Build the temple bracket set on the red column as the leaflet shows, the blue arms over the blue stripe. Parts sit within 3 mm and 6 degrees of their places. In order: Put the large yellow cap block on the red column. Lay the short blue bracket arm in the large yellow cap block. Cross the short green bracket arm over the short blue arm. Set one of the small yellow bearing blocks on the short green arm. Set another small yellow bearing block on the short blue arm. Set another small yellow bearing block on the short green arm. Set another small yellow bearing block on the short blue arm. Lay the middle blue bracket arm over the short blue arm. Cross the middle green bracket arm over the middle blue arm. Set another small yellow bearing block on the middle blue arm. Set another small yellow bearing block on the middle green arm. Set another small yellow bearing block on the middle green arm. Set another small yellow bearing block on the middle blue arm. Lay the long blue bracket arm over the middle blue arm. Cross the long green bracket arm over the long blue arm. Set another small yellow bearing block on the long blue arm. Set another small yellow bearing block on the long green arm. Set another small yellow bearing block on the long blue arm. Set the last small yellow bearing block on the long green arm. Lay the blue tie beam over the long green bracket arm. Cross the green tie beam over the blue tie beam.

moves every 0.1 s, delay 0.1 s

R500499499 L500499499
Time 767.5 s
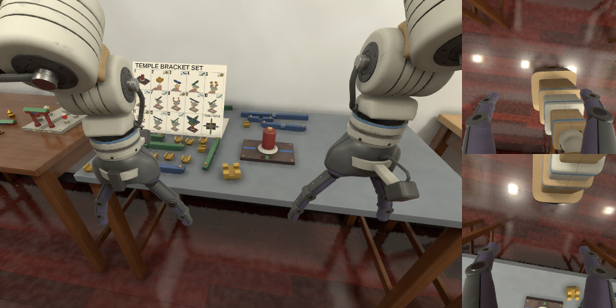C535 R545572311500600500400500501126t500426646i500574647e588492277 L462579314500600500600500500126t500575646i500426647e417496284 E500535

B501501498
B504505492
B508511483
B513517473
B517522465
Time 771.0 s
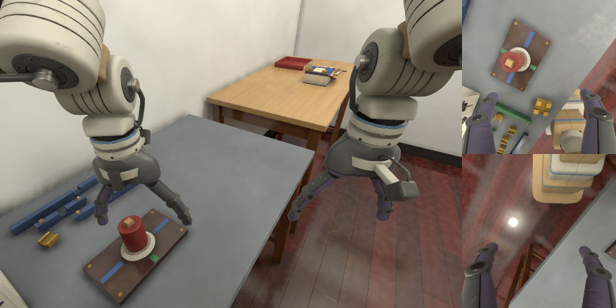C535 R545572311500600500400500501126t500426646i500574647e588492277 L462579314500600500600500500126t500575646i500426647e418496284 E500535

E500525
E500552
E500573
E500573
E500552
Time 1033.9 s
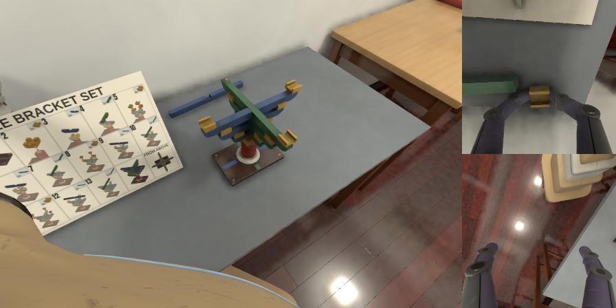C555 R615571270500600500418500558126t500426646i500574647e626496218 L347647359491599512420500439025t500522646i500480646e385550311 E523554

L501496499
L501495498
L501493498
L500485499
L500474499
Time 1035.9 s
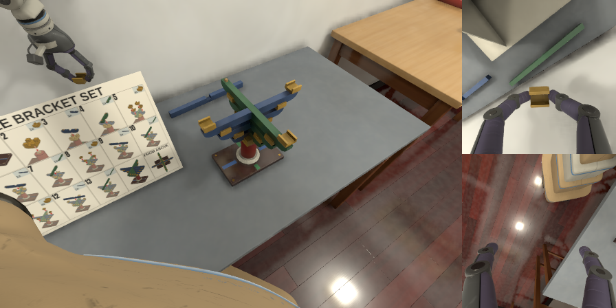C555 R615571270500600500418500558126t500426646i500574647e626496218 L395596389500599515400500503025t500522645i500481646e406523326 E523554

L554480510501521500500
L555481506501521500500e530487504
L556482503500521500500e529486503
L556485499500520500500
L557487497500520500500
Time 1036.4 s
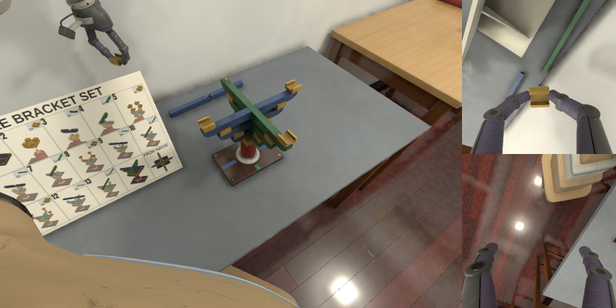C555 R615571270500600500418500558126t500426646i500574647e625496218 L424586395506599514409500540025t500522645i500481646e424516330 E523554

L558488495500519499500
L558490492500519499500
L558493488500518499500
L558495486500517500500
L558498485500516500500
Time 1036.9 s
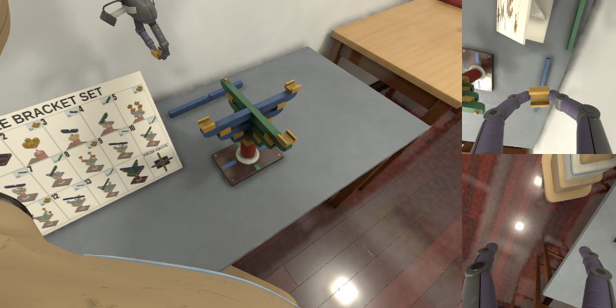C555 R615571270500600500418500558126t500426646i500574647e625496217 L458581392510599510430500572025t500522645i500481646e442511329 E523554

L559501483500515499500
L556503482500512499500
L554505481500508499500
L546506482500504499500
L536507485
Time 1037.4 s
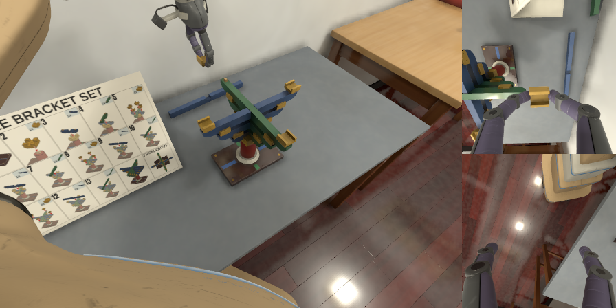C555 R615571270500600500418500558126t500426646i500574647e625496218 L485582385512599508446500584025t500522645i500481646e454512327 E523554

L524508489
L511509494
L502508497
L498505498
L497502498
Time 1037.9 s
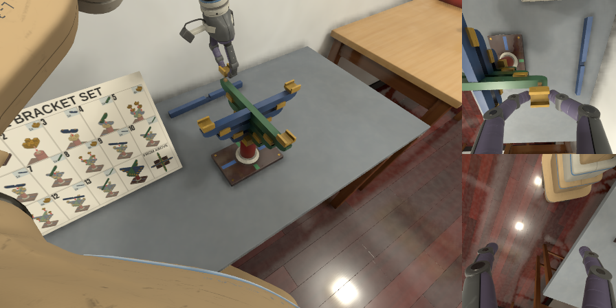C555 R615571270500600500418500558126t500426646i500574647e625496218 L497587381513599508447500585025t500522645i500481646e461515326 E523554

hold
hold
hold
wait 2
L496500497
L495500496i500515495
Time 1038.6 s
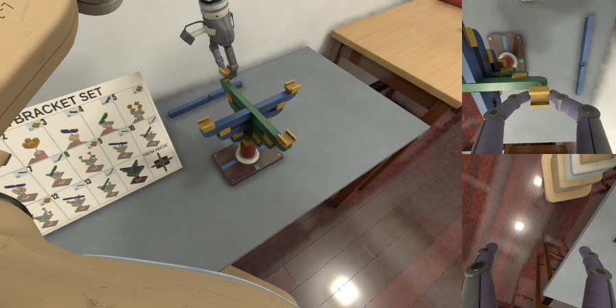C555 R615571270500600500418500558126t500426646i500574647e625496218 L497588381513599508447500585025t500522645i500481646e460515326 E523554

hold
hold
hold
L498501498501500500500
L498503498
L498504498
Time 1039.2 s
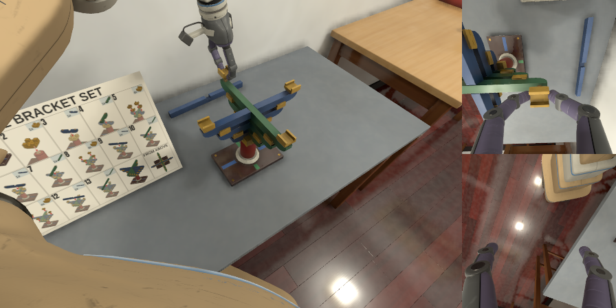C555 R615571270500600500418500558126t500426646i500574647e625496218 L496588381513599508447500585025t500522645i500480646e458515327 E523554

L498504498
L498504498
L498504497
L499504497
L499503498
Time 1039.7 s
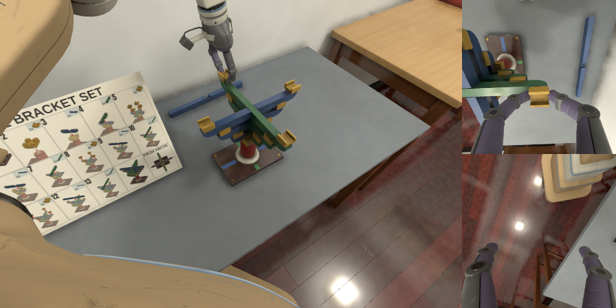C555 R615571270500600500418500558126t500426646i500574647e625496218 L496591381513599508447499585025t500522645i500480646e457516328 E523554

hold
L498500498
hold
hold
hold
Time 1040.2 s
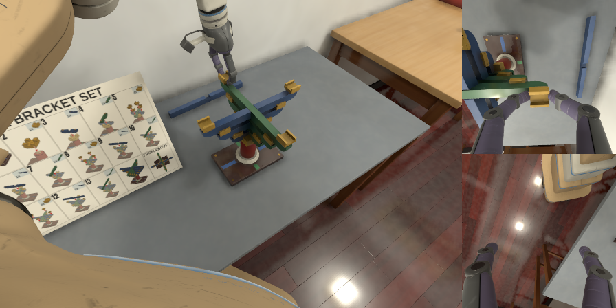C555 R615571270500600500418500558126t500426646i500574647e625496218 L496592381513599508447499585025t500522645i500480646e457517328 E523554

Lt500494498i500508498
Lt500501500i500501500
Lt500502500i500498500
Lt500504500i500496500
Lt500505500i500493500
Lt500505500i500493500
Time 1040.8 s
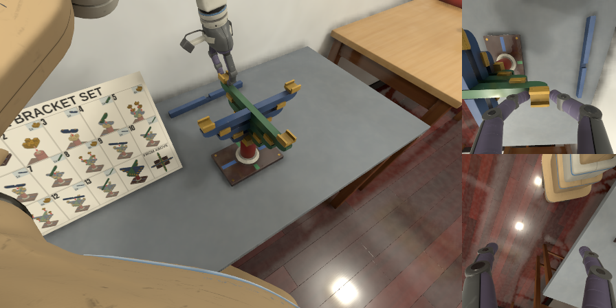C555 R615571270500600500418500558126t500426646i500574647e625496218 L496592381513599508447499585031t500525646i500478647e457517328 E523554

Lt500502500i500495500
Li500497500
Li500498500
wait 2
L498496498
L498492498
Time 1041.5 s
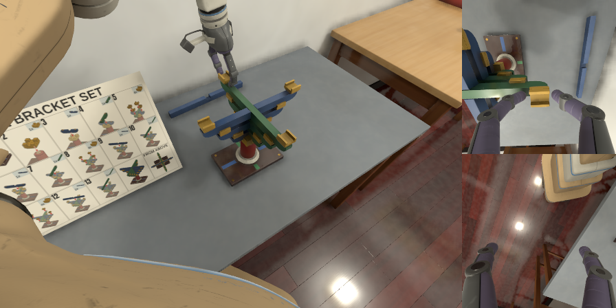C555 R615571270500600500418500558126t500426646i500574647e625496218 L496592381513599508447500585040t500528646i500471647e457517328 E523554

L498484498500501500500i500501500
L497478498500502500500t500496500i500505500
L492473499501506500500
L487473501502510500500t500499500i500502500
L480481502502511500500t500497500i500505499
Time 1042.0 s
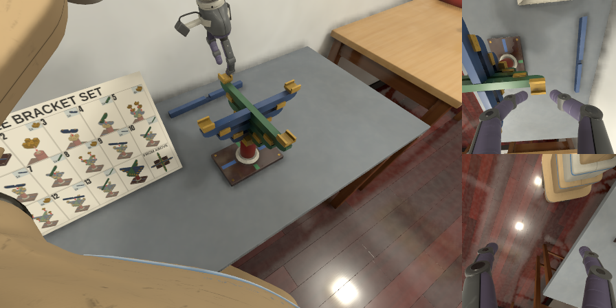C555 R615571270500600500418500558126t500426646i500574647e625496218 L495582381513599509453499588033t500525646i500475647e458512326 E523554

L477492502501509499500t500501500i500501500
L481498500500506499500t500496499i500506498
L488500499500504500500t500500501i500500501
L494500498t500496499i500506499
L497500498t500501501i500498501
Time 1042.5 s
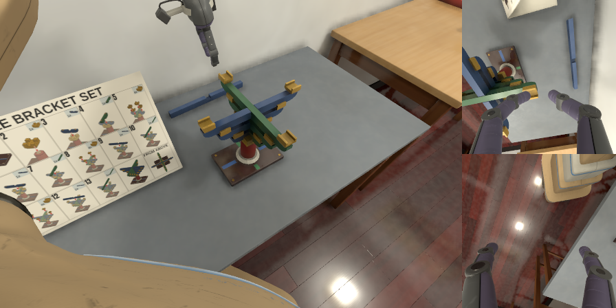C555 R615571270500600500418500558126t500426646i500574647e625496218 L487579382515599508464498593028t500523646i500479646e451508327 E523554

hold
hold
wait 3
L499500498
hold
hold
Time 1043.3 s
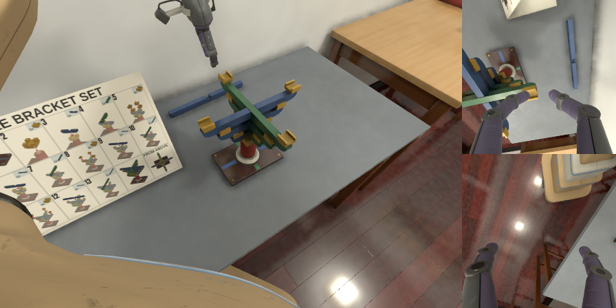C555 R615571270500600500418500558126t500426646i500574647e625496218 L487579383515599508464498593030t500524646i500477646e451508327 E523554

hold
B502499499
B508495498
B516489496
B525483494
B532478492
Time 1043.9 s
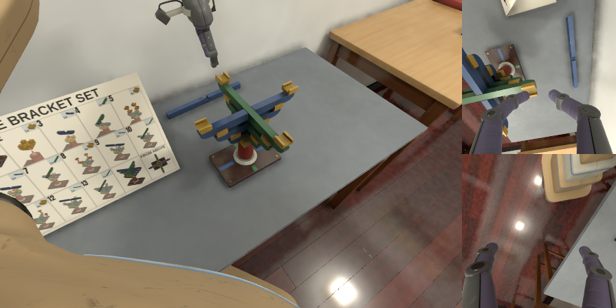C555 R615571270500600500418500558126t500426646i500574647e626496219 L488579383515599508464498593030t500524646i500477646e452508328 E523554

B537474491
B539472491
B539472491
B538473491
B534476491
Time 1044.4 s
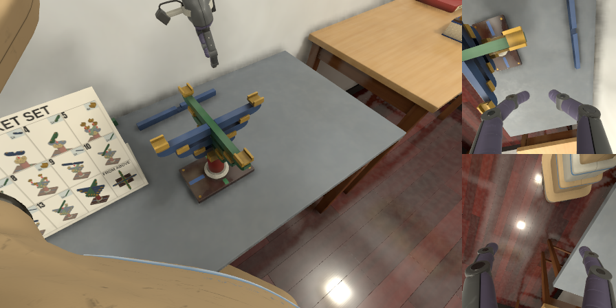C555 R615571270500600500418500558126t500426646i500574647e625496218 L487579383515599508464498593030t500524646i500477646e451508327 E523554

B529481493
B522485495
B512491497
hold
hold
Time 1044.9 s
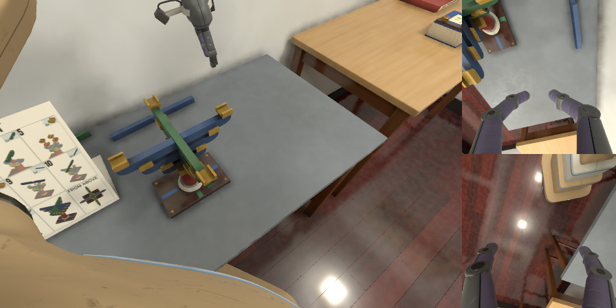C555 R614571269500600500418500558126t500426646i500574647e624496216 L487579382514599508464498593030t500524646i500477646e449508326 E523554

hold
hold
hold
hold
hold
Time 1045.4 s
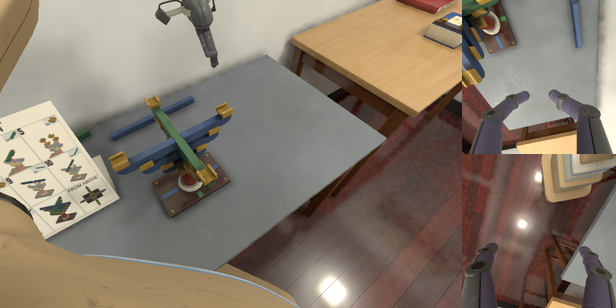C555 R615571270500600500418500558126t500426646i500574647e625496218 L487579383515599508464498593030t500524646i500477646e451508327 E523554

hold
R498500499 L498501498
R499507499e499507504 L499507498e505512501
R499515499e500516504 L499516498e506521501
R499521499e500522504 L499522498e504526502
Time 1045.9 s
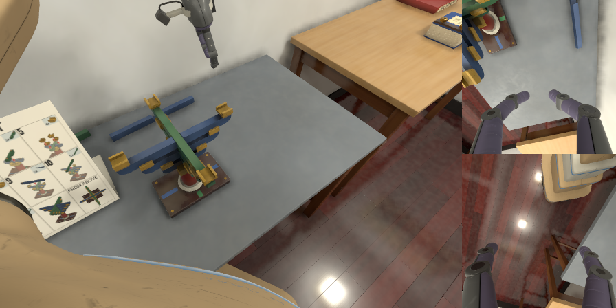C555 R615572270500600500418500558126t500426646i500574647e625497218 L487579383515599508464498593030t500524646i500477646e451509327 E523554

R499521500e500523503 L498522498e503526502
R499518499e499521503 L498518498e504525501
R499509499e499512502 L499509497e505516500
hold
R499498499
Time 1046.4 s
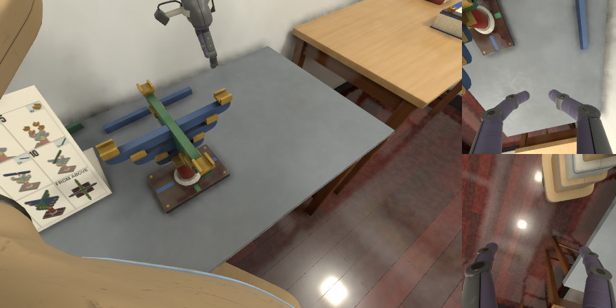C555 R614571269500600500418500558126t500426646i500574647e625496217 L487579382515599508464498593030t500524646i500477646e451509327 E523555

hold
L498500498
hold
L496501499
L493503499
L486508502501499500500
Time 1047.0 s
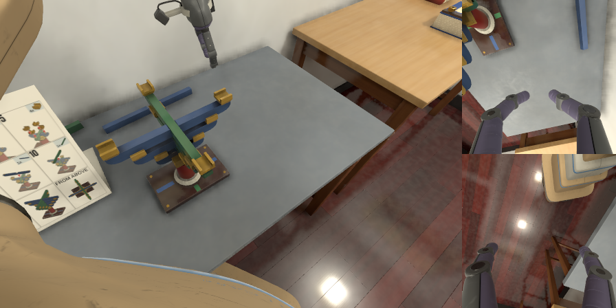C555 R615571269500600500418500558126t500426646i500574647e625496217 L487579382515599508464498593030t500524646i500477646e450510327 E523554

L477515505502498499500e475504506
L466524508503496499500
L457530511504494499500
L453534513505492498500
L451535514507491498500
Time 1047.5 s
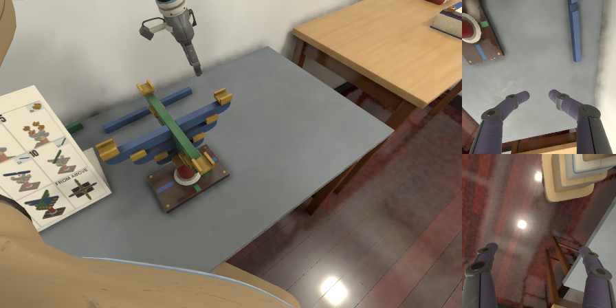C555 R615571269500600500418500558126t500426646i500574647e625496217 L471591387515598514458494591030t500524646i500477646e430515330 E523554

L450536514507490499500
L451536514507490499500
L453535513507491500500
L454535512507492500500
L458532511506493500500
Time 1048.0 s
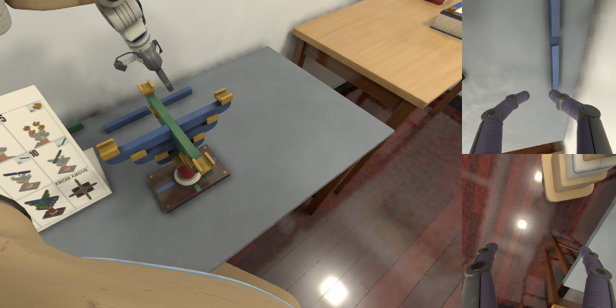C555 R615571269500600500418500558126t500426646i500574647e625496217 L449608394514596526444485582030t500524646i500477646e414525329 E523554

L466526509504495500500
L477517506503497500500
L486510503
L494504500
hold
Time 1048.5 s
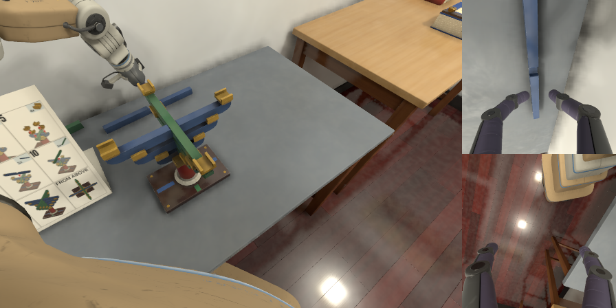C555 R615571269500600500418500558126t500426646i500574647e625496217 L433621399511594533438481576030t500524646i500477646e407534328 E523554

hold
hold
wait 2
L502497499
hold
hold
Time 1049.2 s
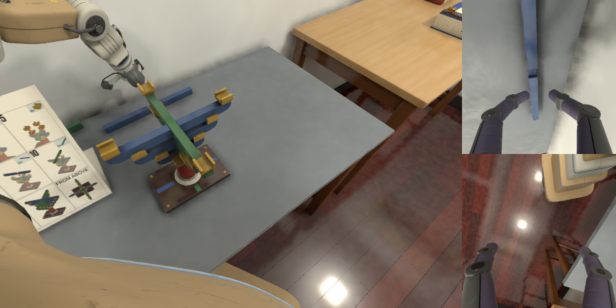C555 R615571269500600500418500558126t500426646i500574647e625496217 L433621400511594533438480576030t500524646i500477646e407534328 E523554

L500498499
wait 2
L501501499
L501506498
L500512497
L500517497
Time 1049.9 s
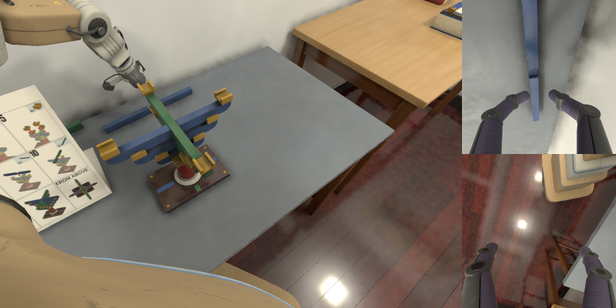C555 R615571269500600500418500558126t500426646i500574647e625496217 L433624399511594533438480576030t500524646i500477646e408535328 E523554

L501518498
L500517498
L500513498
L500510498t500497500i500502500
L500506499t500494500i500505500
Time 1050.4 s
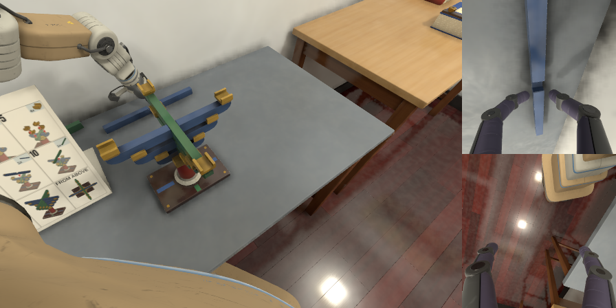C555 R615571269500600500418500558126t500426646i500574647e625496217 L433632399511594533438480576030t500524646i500477646e410540329 E523554

L500503499
Lt500494500i500505500
Lt500494500i500505500
Lt500494500i500505500
Lt500497499i500503499
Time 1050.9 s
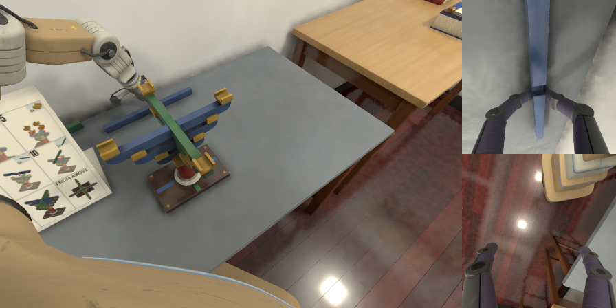C555 R615571269500600500418500558126t500426646i500574647e625496217 L433634399511594533438480576016t500516647i500483647e411541329 E523554

L500499498t500487493i500520491
Lt500476487i500535480
Lt500471483i500542473
hold
hold
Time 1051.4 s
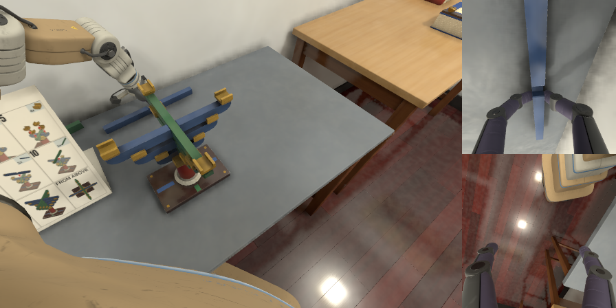C555 R615571269500600500418500558126t500426646i500574647e625496217 L433634399511594533438480576011t500513645i500485646e410541329 E523554

L500497499
L500495499
L500491499
L500487498
L500483498
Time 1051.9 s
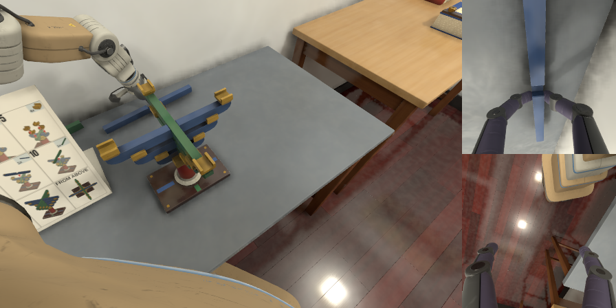C555 R615571269500600500418500558126t500426646i500574647e625496217 L433632399511594534438480576011t500512645i500485646e410541329 E523554

L500481499
L500481499
L500482498
L500486498
L501490499
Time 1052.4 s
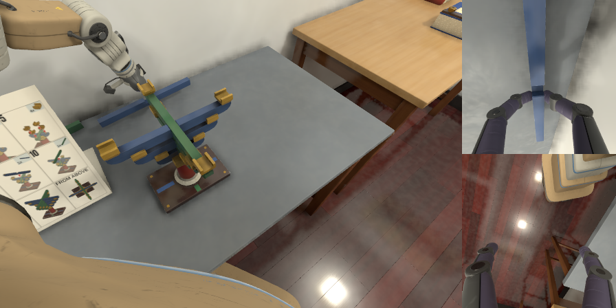C555 R615571269500600500418500558126t500426646i500574647e625496217 L433624399511593534438480576011t500512645i500485646e408536328 E523554

hold
hold
hold
L501494498
L502489496
L506479493
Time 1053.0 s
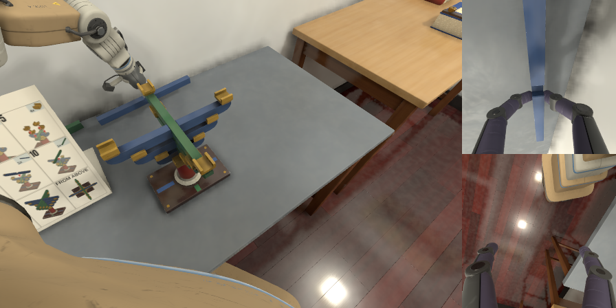C555 R615571269500600500418500558126t500426646i500574647e625496217 L433622399511594533438480576011t500512645i500485646e407535328 E523554

Re499500504 L510469488499500500500e497481498
L515458483e496476496
L518451479498501499500e496475495
L519446477e497474494
L520443474498501499500e500472494
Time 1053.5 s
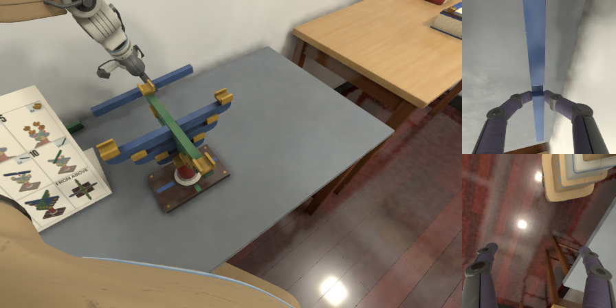C555 R615571269500600500418500558126t500426646i500574647e625496217 L439606393512594533438481577011t500512645i500485646e403525325 E523554

L520444472497501500500
L519444470497501500500e504470492
L520447465497501499500e504464488
L520453459497501499500e503462484
L522462452497501499500e502467484
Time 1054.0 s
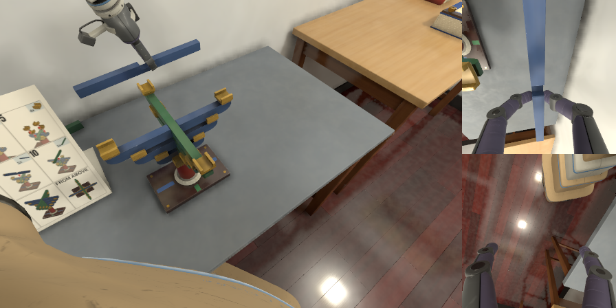C555 R615571269500600500418500558126t500426646i500574647e625496217 L450576377514595529440485578011t500512645i500485646e402506318 E523554

L524472447t500474485i500542472e502472484
L526484445497501499500e503479488
L528492442497502499500e506484492
L529499445497502499500
L528503449
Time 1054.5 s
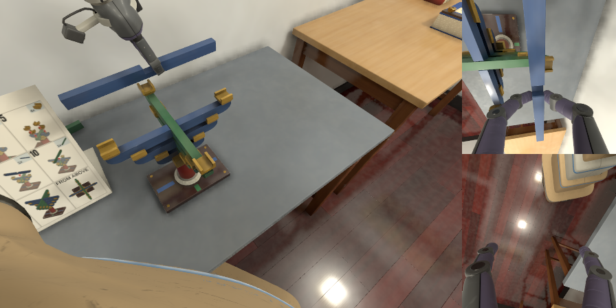C555 R615571270500600500418500558126t500426646i500574647e625496217 L463566349516595527441487580011t500513645i500485646e403495312 E523554

L524505457497501500500
L519506466
L512507479
L505508490
L501507496499500499500
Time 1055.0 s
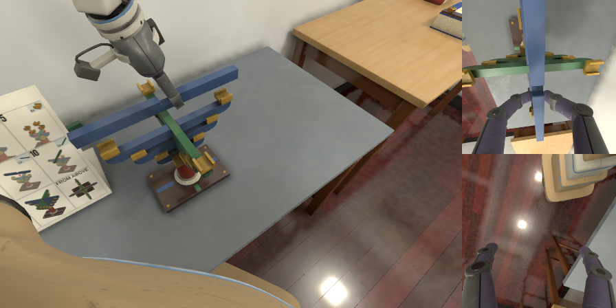C555 R615571270500600500418500558126t500426646i500574647e625496218 L473569333516596525442489580011t500513645i500485646e409492313 E523554

L500504498
L499501499
hold
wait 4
L499499499
hold
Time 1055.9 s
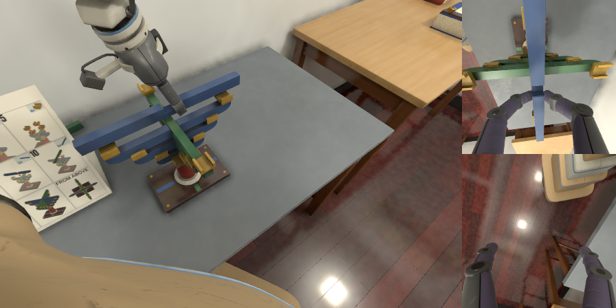C555 R615571270500600500418500558126t500426646i500574647e625496217 L473571332517596524442490581011t500513645i500485646e409493314 E523554

hold
L499499499
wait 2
L499501499
L499503499499500499500
L499505499
L499505500
L500505499
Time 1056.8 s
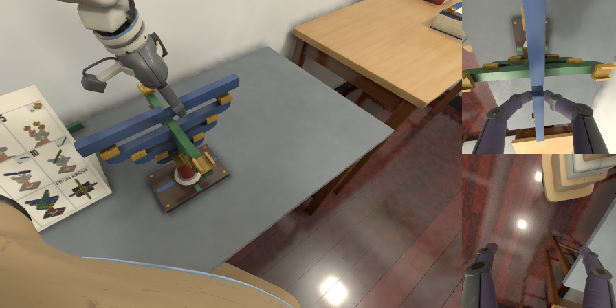C555 R615571270500600500418500558126t500426646i500574647e625496217 L473573332517596523441491581011t500513645i500485646e408495315 E523554

L500505499e502501502
L499504499e501500501
L499502499
hold
L499500499
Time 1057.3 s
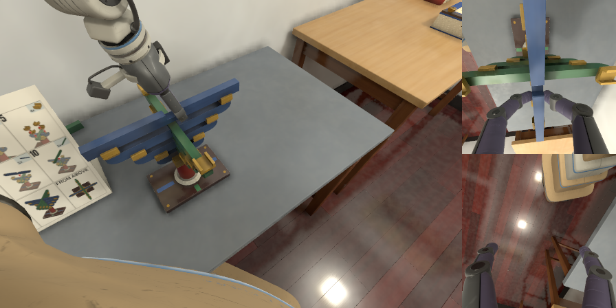C555 R615571270500600500418500558126t500426646i500574647e625496217 L473576333517596523441491581011t500513645i500485646e409495315 E523554

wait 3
L500499499t500486494i500524488
Lt500500499i500501500
Lt500502500i500498500
Lt500504500i500496500
Lt500506500i500495500
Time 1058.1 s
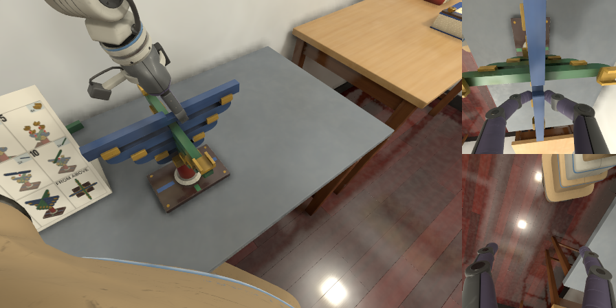C555 R615571270500600500418500558126t500426646i500574647e625496217 L473576333517596523441491581016t500515645i500482646e409495316 E523554

Lt500507501i500495500
Lt500504501i500498500
hold
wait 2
L499495499
L499490499
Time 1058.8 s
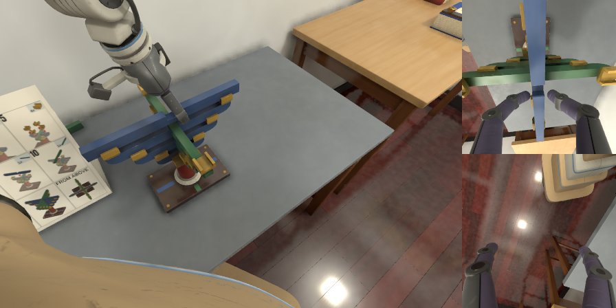C555 R615571270500600500418500558126t500426646i500574647e625496217 L473576333517596523441491581026t500522646i500478646e409495316 E523554

L498483499t500501500
L496478502t500502500i500499500
L486477513
L474482525499500501500
L464489533e479510494
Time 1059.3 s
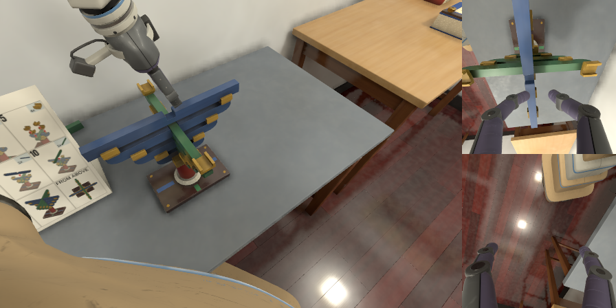C555 R615571270500600500418500558126t500426646i500574647e625496218 L467567338517596522442492581029t500523646i500478646e403495312 E523554

L458494537499499502500e482510495
L454499539499498503500e486506494
L452503539499498504500e492503496
L451506538499498504500
L451509536499498504500
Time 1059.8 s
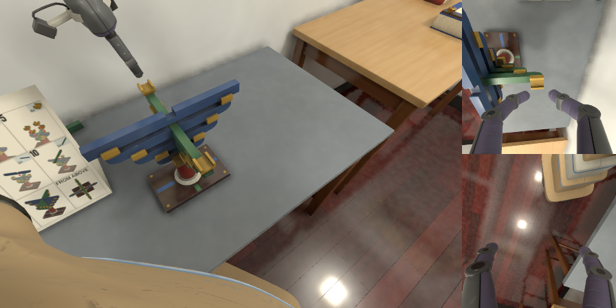C555 R615571270500600500418500558126t500426646i500574647e625496217 L447566356514597519441493580029t500523646i500477646e396498309 E523554

L450514534499498505500
L449517532499498505500
L449520527499497505500
L449523523498497505500
L449527517498498505500
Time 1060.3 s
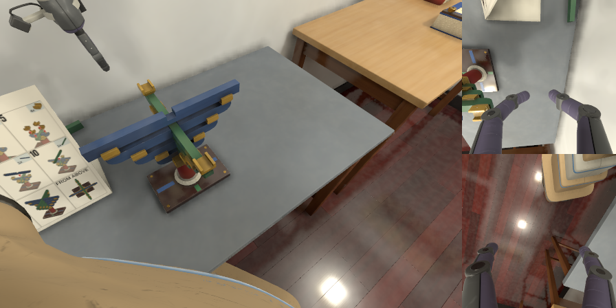C555 R615571269500600500418500558126t500426646i500574647e626496217 L421575372507599515438492578029t500523646i500477646e395504312 E523554

L449530513499498505500
L449533506499498505500
L451535499499498505500e491527505
L452537492498498505500e487530501
L454537486498498504500e484528496
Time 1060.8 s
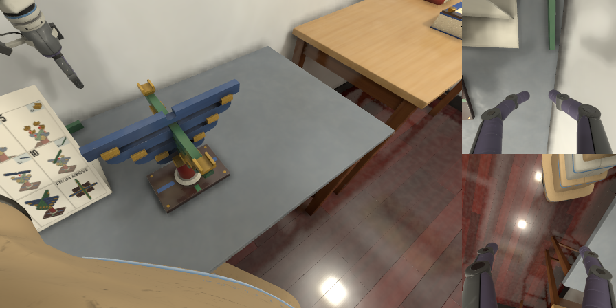C555 R615571269500600500418500558126t500426646i500574647e626496217 L395593376499599511436491576029t500523646i500477646e393513315 E523554

L456535481499499503500e481525491
L456534477499499503500e480526488
R500499498 L455531474499498503500e481524486
L455528473499498503500e483520485
L454525473e485518485
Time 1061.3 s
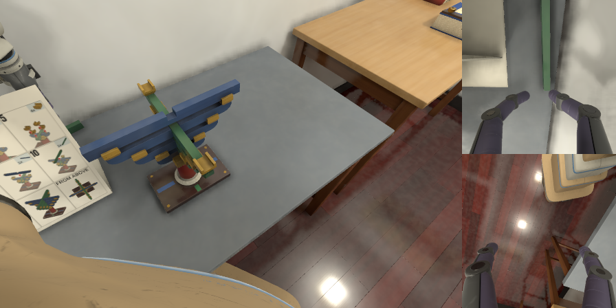C555 R615571269500600500418500558126t500426646i500574647e626496217 L371612366494600508434491575029t500523646i500477646e383527310 E523554

L456520475e488517488
L461514480e494514493
L467509485
L478504491
L488500496
